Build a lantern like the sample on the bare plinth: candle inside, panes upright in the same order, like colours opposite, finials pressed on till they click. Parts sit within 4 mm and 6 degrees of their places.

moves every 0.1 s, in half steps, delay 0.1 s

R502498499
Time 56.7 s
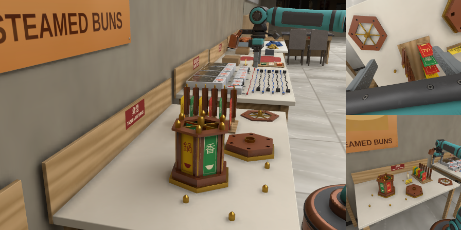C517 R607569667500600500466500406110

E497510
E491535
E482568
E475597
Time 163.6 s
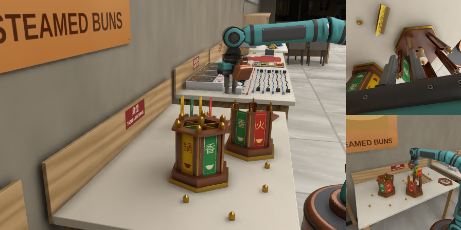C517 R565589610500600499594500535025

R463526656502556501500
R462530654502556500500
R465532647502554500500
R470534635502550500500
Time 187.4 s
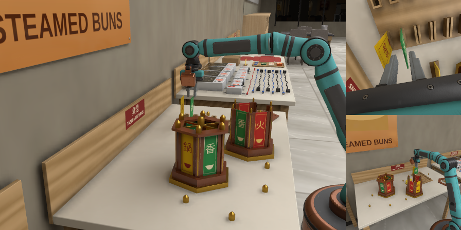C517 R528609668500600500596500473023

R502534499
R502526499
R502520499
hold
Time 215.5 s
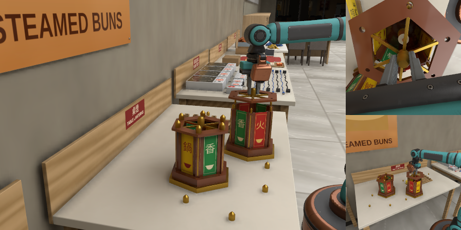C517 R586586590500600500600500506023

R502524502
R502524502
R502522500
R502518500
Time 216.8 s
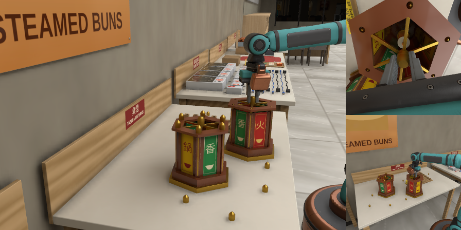C517 R586595590500600500600500506023

R504510500
R504506502
R504502502500500502514
hold
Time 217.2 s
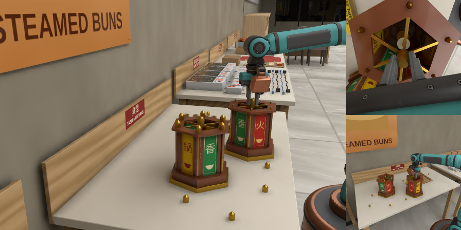C517 R586597590501600500600500506023

R502498500
hold
R502494500
R502474500
R502454498
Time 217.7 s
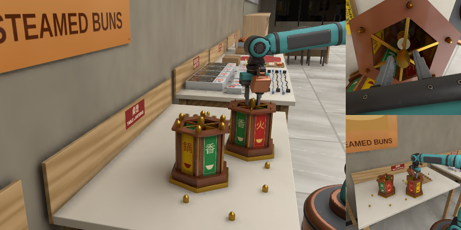C517 R586597590500600500600500506037

R505442486500502500500
R508444468500504498500
R514458439500514500500
R519474411500524500500
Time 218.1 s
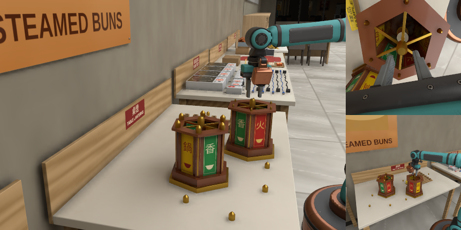C517 R587588587500600500600500505037

R524490387500534500500
R525502376500538500500
R523524382500538500500
R522550397498538500500
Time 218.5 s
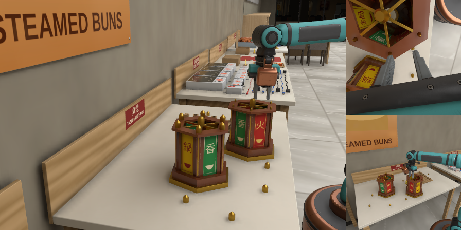C517 R590586570500600501599500488037

R519582415498538500500
R516608430498542500500
R513630448498544501500
R509638462498544501500
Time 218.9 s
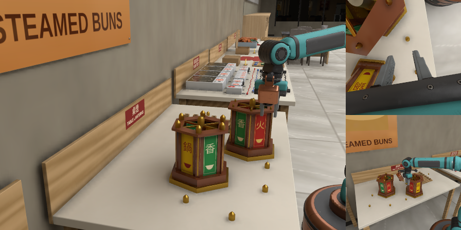C517 R593602552500600501592500461037

R507636477498542501500
R506626485498538501500
R505608492500530500500
R505588497500520500500
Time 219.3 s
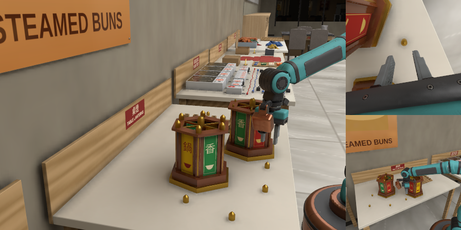C517 R594625548500600500580500440037

R502566499500512500500
R501548502
R501526502
hold
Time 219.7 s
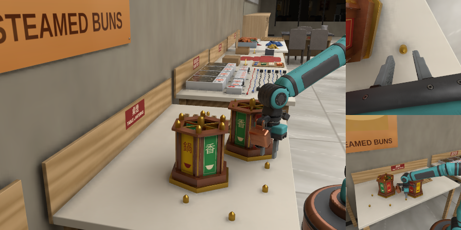C517 R594638548501600500575500434037

R503500500
hold
hold
R501510502
R501524502
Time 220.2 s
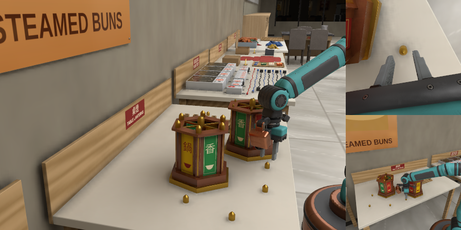C517 R594638548500600500575500434037

R503538503
R503540500
R503534500
R503526500
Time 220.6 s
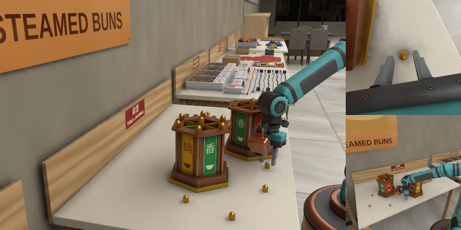C517 R594645548500600500575500434037

hold
hold
R501498502
R501498502498500501463
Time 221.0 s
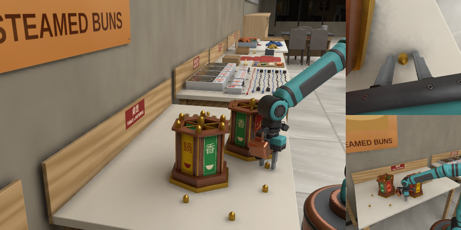C517 R594648548500600500575500434037

hold
hold
hold
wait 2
R503472500
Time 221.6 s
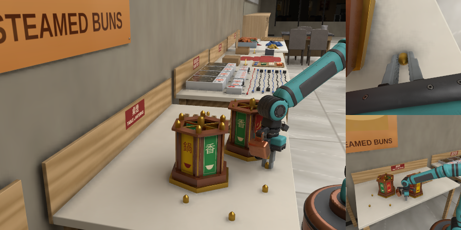C517 R594648548500600500575500434018

R501444502
R501406502
R500382503
R498360507
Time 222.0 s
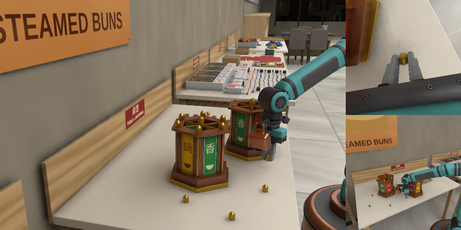C517 R594640548500600500575500434018

R496348511
R492344518
R486346526
R479358540
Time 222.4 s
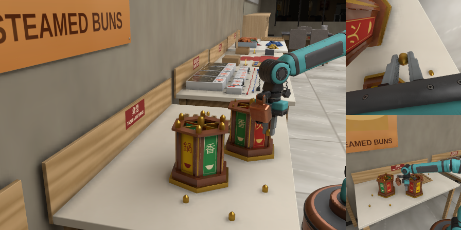C517 R593615549500600500575500434018

R473374551
R463404564
R457432575
R455462576
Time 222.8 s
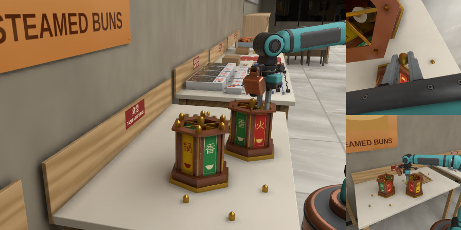C517 R588592557500600499575500434018

R463484567
R476508545
R489522523
R497522508
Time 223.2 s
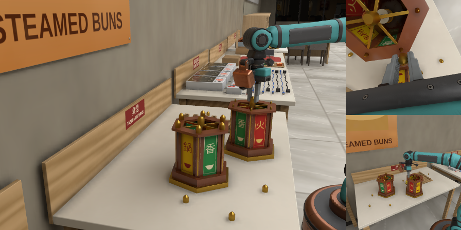C517 R581589569500600499575499434018

hold
hold
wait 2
R503498503
R503504503
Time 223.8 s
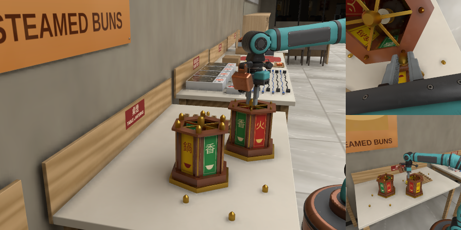C517 R580592570500600500575500434018

R503508503
R503510500
R503510500
R503512500
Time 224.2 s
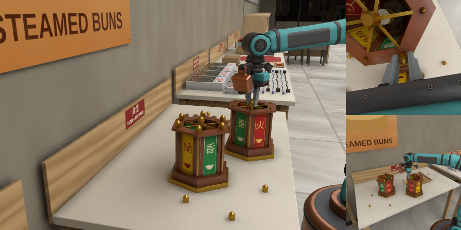C517 R580593570500600500575500434018

R503512503
R503512503
R504512502
R503512500
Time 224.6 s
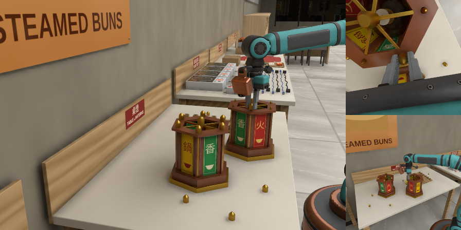C517 R580596570500600500575500434018

R503510500
R501510502
R501514502
R501520502
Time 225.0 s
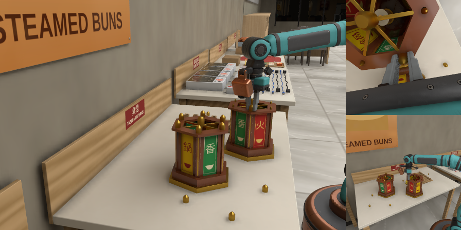C517 R580597570500600500575500434018

R500524500
R500524500
R500498500
R503494500
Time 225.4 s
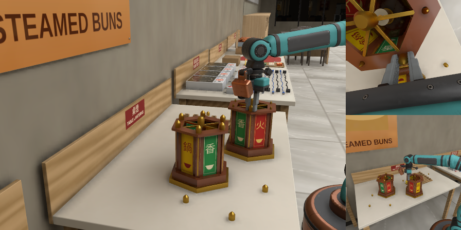C517 R580598570500600499575500434018

hold
hold
hold
hold
